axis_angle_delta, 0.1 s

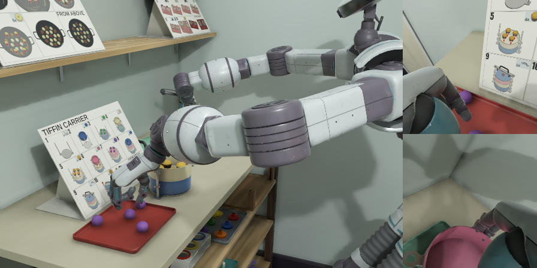R 841 -583 55, -2 -7 -100, -2 -100 7, 119, tips 23 -25 146, 30 136 151, 6 133 154. L 766 318 61, 11 -26 -96, -74 -67 9, 25, tips 21 -26 153, 22 -90 154, 8 -54 92. Base. Camera 280 1416 635, 23 -93 -29, -97 -24 1

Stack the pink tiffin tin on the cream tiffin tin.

right position: 0.0 -0.1 -0.2; rotation: -0.64 0.67 -0.37 0.2; thumb: -0.4 1.5 0.3; index: -0.1 -2.4 0.6; middle: 0.0 -1.4 0.2
left position: 0.0 0.0 0.0; gripper: 2.6; thumb: 0.0 0.0 0.0; index: -0.1 0.0 0.0; middle: 0.0 0.0 0.0
base: 0.0 0.0 0.0
